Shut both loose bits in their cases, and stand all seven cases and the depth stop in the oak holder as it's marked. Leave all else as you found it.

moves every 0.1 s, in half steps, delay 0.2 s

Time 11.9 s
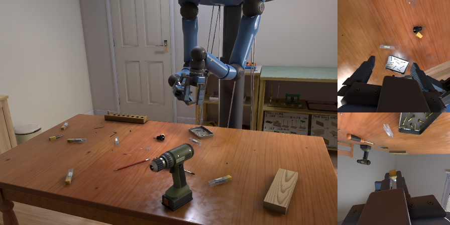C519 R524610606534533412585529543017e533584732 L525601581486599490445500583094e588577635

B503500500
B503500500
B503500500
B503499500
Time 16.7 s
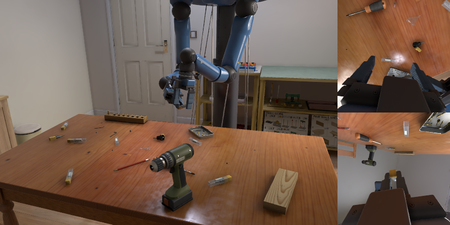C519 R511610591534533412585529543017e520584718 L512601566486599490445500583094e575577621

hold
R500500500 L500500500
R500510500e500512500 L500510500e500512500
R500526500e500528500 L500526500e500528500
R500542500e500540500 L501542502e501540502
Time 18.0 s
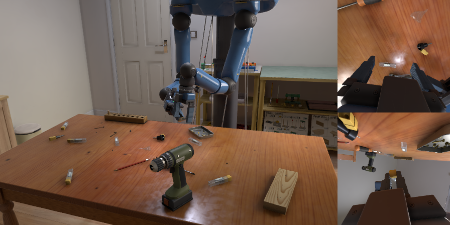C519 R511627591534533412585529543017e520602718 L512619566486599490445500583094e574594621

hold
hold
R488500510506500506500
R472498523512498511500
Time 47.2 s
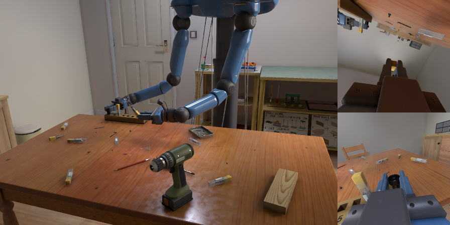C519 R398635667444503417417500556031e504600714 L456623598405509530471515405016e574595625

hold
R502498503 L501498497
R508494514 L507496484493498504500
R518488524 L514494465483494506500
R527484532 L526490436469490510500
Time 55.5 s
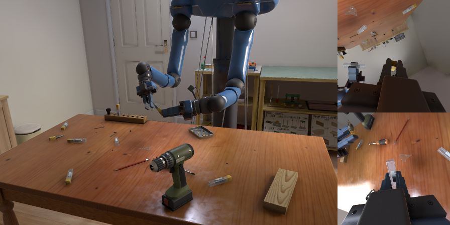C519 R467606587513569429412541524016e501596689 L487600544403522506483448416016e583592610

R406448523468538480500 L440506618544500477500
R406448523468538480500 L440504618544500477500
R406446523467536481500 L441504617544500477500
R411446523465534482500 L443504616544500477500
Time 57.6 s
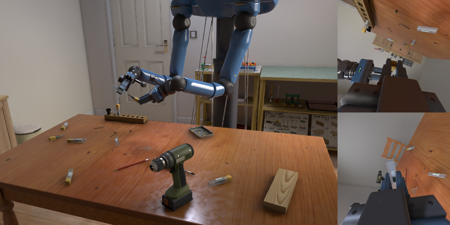C519 R435589598478521405452582530016e506600703 L459603597415544529479521405016e573594625

R524512497
R515510498
R507506500
R506502501
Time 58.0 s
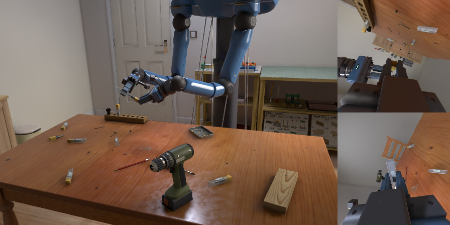C519 R440591597478521405452582530016e510601705 L459603597415544529479521405016e573594625

hold
R504500500
hold
R503500498
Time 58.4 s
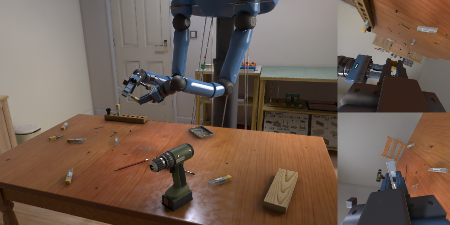C519 R440592598478521405452582530016e510601706 L459603597415544529479521405016e573594625

R502502499
hold
R503502501
R507504500
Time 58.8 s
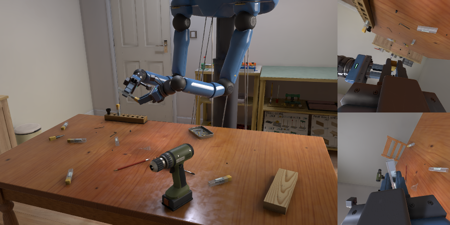C519 R441592597478521405452582530016e510601706 L459603597415544529479521405016e573594625

R512504500
R512504500
R512504500
hold
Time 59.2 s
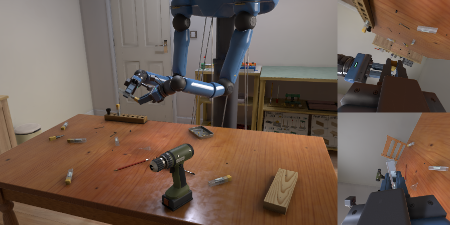C519 R443593597478521405452582530016e512601707 L459603597415544529479521405016e573594625

hold
hold
R502498496505494504500
R506498491507490507500
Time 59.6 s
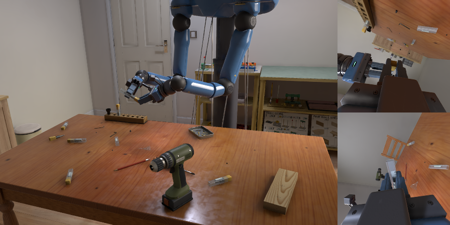C519 R444594597478521405452582530016e512601707 L459603597415544529479521405016e573594625

R506498491506490506500
R507500493504494502500 L498498501
R505502497503496501500 L498498501500500500500
R506502501 L498498504
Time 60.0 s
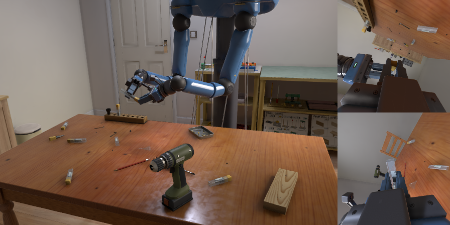C519 R445594596483524405446579530016e510601706 L459602597415544529479521405016e573594625

R503504505
R503506508
R502508511 L496496500
R502508511
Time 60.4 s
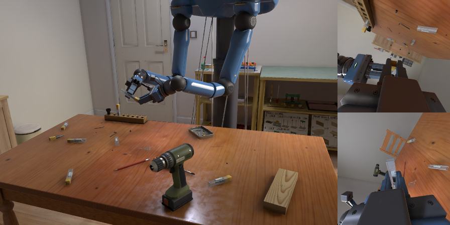C519 R445594596483525405446579530016e510601706 L459603597415544529479522405016e573594625

R503508508501502497500 L495492496500498504500
R504506507499504494500
R507506503499504494500 L497490495
R507508500499504494500 L495490496
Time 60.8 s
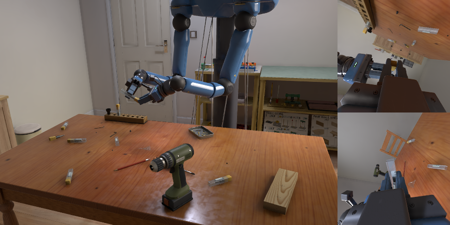C519 R445595597482524405448580530016e512601707 L459603598416544530478522405016e572594625

R509508499 L493490497
R511508498501500497500 L492490498499498506500
hold
L493490500
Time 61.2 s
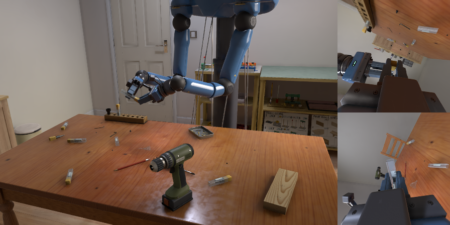C519 R445595597479522405451582530016e512601708 L459602597415544529478521405016e573594625

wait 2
R512510500
R516514499
R519516500
R521516499 L491488501
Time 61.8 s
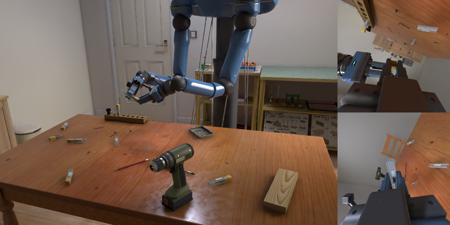C519 R445595597479522405451582530016e513601708 L459602597415544529479521405016e573594625

R519514500503496498500
R519514500
R516514499504496500500 L490488499
R516514499506494501500 L488486500501498506500
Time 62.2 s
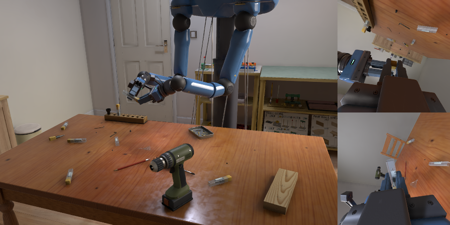C519 R447596597479522405451582530016e514601709 L459602597415544529479521405016e573594625

R518516498506492499500 L487484501
R521518499506492494500 L484480501500498507500
R522520501505492490500 L482478502499500510500
R522524501504494488500 L479476501
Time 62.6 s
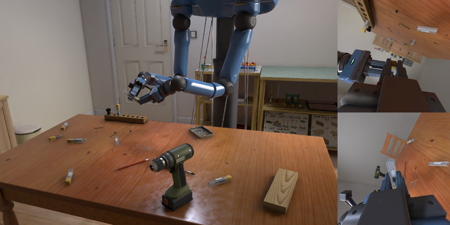C519 R448596597479522405450581530016e514601709 L459603597415544529479522405016e573594625

R523526500504496491500 L477474500500498512500
R526526500506496494500 L475472502
R529528501508494497500 L475470502501498513500
R532528499509492499500 L473468503500498514500
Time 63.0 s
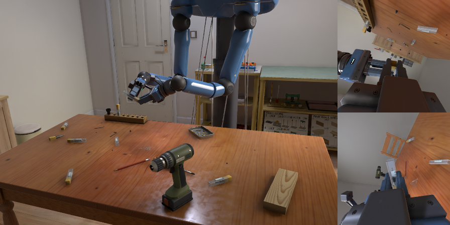C519 R448597597479522405453583530016e514601709 L459603597415544529479521405016e573594625

R531530497510488496500 L472468501
R529530498
R525526498508490495500 L475474502499498510500
R521520499507492496500 L482480502500498507500
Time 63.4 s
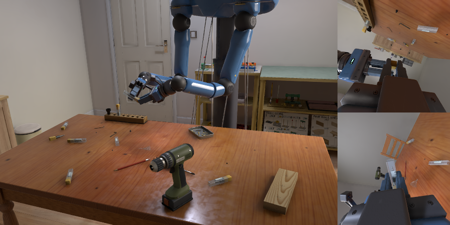C519 R448596597478522405452582530016e514601709 L459602597415544529479521405016e573594625

R514512500504494500500 L488486500500500504500
R507506500503498501500 L493494500499500503500
R503502501501500502500 L497498499500500500500
R499498503499500503500 L500502500
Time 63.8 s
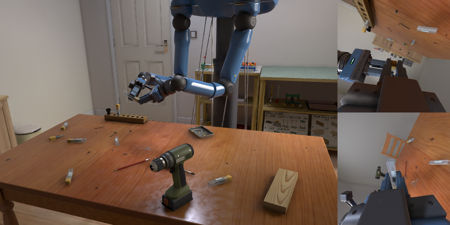C519 R448596597478522405452583530016e514601709 L459602597415544529479521405016e573594625

R498496501 L503504501499500498500
L502502499
R499498503501500502500
R501500502 L500500500500500500500
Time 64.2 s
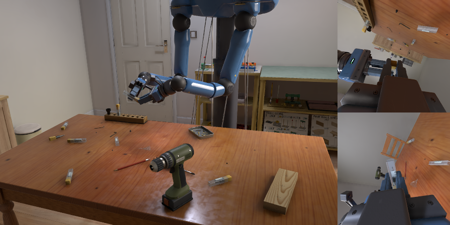C519 R448596597478521405451582530016e514601709 L459602597415544529479521405016e573594625

hold
L500500500499500498500
hold
hold
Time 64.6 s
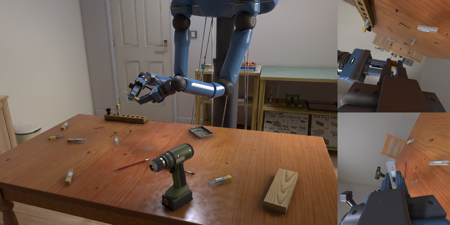C519 R448596597478522405451582530016e514601709 L459602597415544529479521405016e573594625

R501500502500500500512
hold
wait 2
R500498500
hold
